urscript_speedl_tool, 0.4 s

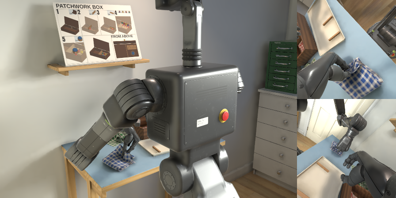R 22 473 1304, -17 98 -13, -79 -21 -57, 26, tips 15 26 124, 24 67 125, 6 67 125, -10 40 66, -21 39 59. L -118 566 1142, -43 88 -21, -68 -47 -56, 0, tips 14 -38 126, 25 -48 125, 7 -51 126, -10 -43 56, -22 -41 51. Base. Camera 604, 0 26 97, 100 2 0

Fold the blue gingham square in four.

speedl(in_tool([0.000, 0.000, 0.000, 0.00, 0.00, 0.00]), a=5) # right
rq_move(185) # right
set_thumb([0.000, 0.000, 0.000]) # right
set_index([0.000, 0.000, 0.000]) # right
set_middle([0.000, 0.000, 0.000]) # right
set_ring([0.000, 0.000, 0.000]) # right
set_little([0.000, 0.000, 0.000]) # right
speedl(in_tool([0.000, -0.008, -0.004, 0.12, 0.00, -0.02]), a=5) # left
rq_move(207) # left
set_thumb([-0.003, 0.080, 0.017]) # left
set_index([0.010, -0.064, 0.012]) # left
set_middle([0.001, -0.059, 0.011]) # left
set_ring([0.001, 0.009, 0.026]) # left
set_little([0.001, 0.005, 0.016]) # left
set_base([0.000, 0.000, 0.000])
